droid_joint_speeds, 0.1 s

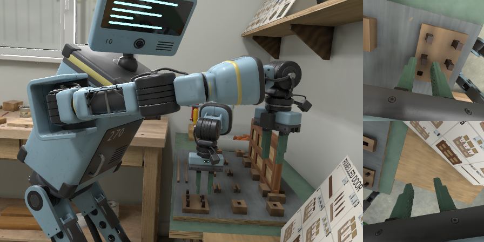R joints 130 18 -89 53 97 -101 -19, 646 -177 271, 0 0 -100, 82 -57 0, 35. L joints 121 11 -104 101 -90 77 21, 428 -12 76, 0 0 -100, -94 -35 0, 26. Torso joints 394. Base. Camera 700 -1040 504, -33 93 -18, 94 35 6

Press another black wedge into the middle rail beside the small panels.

[0.00, 0.00, 0.00, 0.00, 0.00, 0.00, 0.00, 0.68, -0.04, -0.01, -0.03, -0.02, -0.05, -0.03, 0.00, 0.77, 0.000, 0.000, 0.000, 0.00]
